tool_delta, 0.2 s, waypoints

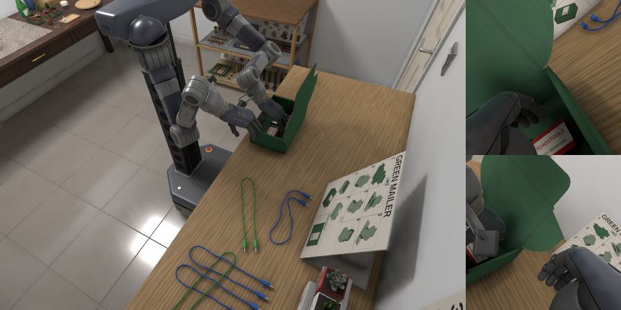R 11 680 654, 14 99 0, 99 -14 -7, 42, tips 15 18 124, 21 75 125, 4 75 125, -12 76 122, -27 77 110. L 118 807 788, 0 100 0, -88 0 48, 72, tips 15 -3 124, 21 -90 126, 4 -90 125, -13 -91 122, -28 -93 108. Base. Camera 848, -4 77 63, 100 5 0

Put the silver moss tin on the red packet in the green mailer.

R500500500500500500499t500501500i500500500r500499500l500500500 L499506456500500500501t500500500i500500500m500500500r500500500l500500500 B500500500
